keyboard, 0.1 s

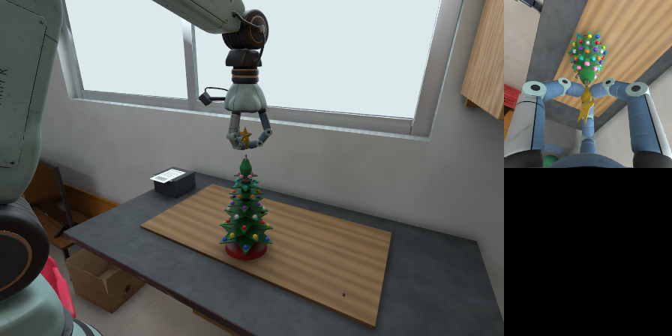R -15 190 617, 0 100 -1, 50 1 87, 9, tips 0 -14 132, 10 5 132, -11 6 132. Base. Camera 482, 0 36 93, 100 0 0

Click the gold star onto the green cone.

> f2 x9
